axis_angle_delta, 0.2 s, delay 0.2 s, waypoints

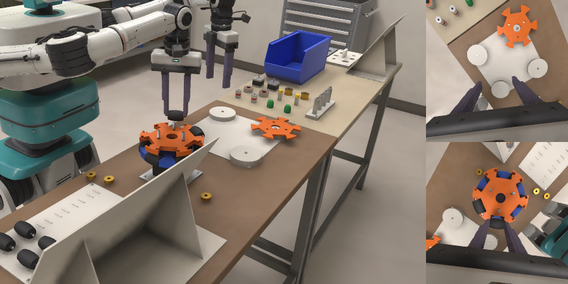R 417 117 1036, 0 0 -100, -90 -45 0, 43. L 409 373 1052, 0 0 -100, 89 -46 0, 87. Base. Camera 1008 -764 1520, -41 78 -48, 87 49 6

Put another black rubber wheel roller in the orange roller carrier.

right position: 0.0 0.0 -1.0; rotation: 0.79 -0.08 -0.60 0.1; gripper: 3.4
left position: 0.0 0.0 0.0; rotation: -0.10 0.15 -0.98 0.7
base: 0.0 0.0 0.0
